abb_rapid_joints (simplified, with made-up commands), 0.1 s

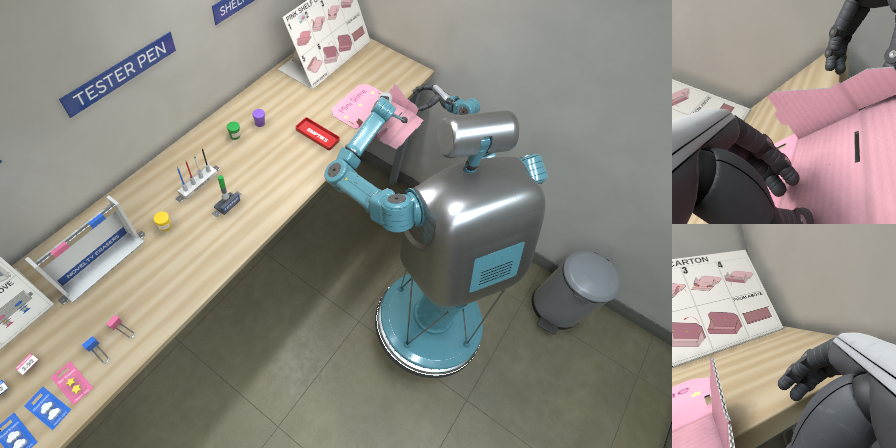R joints 47 14 -6 106 33 -60 51, 697 -151 849, 39 75 -53, 92 -35 18, 71, tips 15 4 124, 21 90 126, 4 90 126. L joints 82 17 -53 93 34 -71 31, 683 7 843, 25 -13 -96, -85 45 -28, 22, tips 15 -28 124, 21 -65 125, 4 -66 125. Torso joints 110. Base. Camera -481 756 2143, 48 -24 -84, -37 -93 5
T_ROB_R: MoveAbsJ [47.0,14.1,-6.5,105.9,32.8,-60.0,51.4], v10, fine, tool0;
T_ROB_R: g_MoveTo 71.1;
T_ROB_R: Set_thumb [14.6,3.6,124.2];
T_ROB_R: Set_index [21.1,89.7,125.6];
T_ROB_R: Set_middle [3.9,89.8,125.6];
T_ROB_L: MoveAbsJ [82.2,16.5,-53.2,93.5,34.4,-70.9,31.2], v10, fine, tool0;
T_ROB_L: g_MoveTo 22.0;
T_ROB_L: Set_thumb [15.2,-28.2,124.0];
T_ROB_L: Set_index [21.1,-64.8,125.1];
T_ROB_L: Set_middle [4.2,-65.6,125.1];
Set_torso [110.2];
Set_base [0.0,0.0,0.0];

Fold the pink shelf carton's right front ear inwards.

T_ROB_R: MoveAbsJ [45.9,12.6,-7.6,108.4,30.0,-61.0,53.1], v150, fine, tool0;
T_ROB_R: g_MoveTo 71.7;
T_ROB_R: Set_thumb [14.8,3.2,124.1];
T_ROB_R: Set_index [21.1,89.9,125.5];
T_ROB_R: Set_middle [4.0,90.0,125.6];
T_ROB_L: MoveAbsJ [81.6,16.6,-53.6,93.3,34.0,-70.5,31.3], v80, fine, tool0;
T_ROB_L: g_MoveTo 33.4;
T_ROB_L: Set_thumb [16.4,-17.0,125.9];
T_ROB_L: Set_index [21.1,-64.5,125.2];
T_ROB_L: Set_middle [4.3,-65.2,125.2];
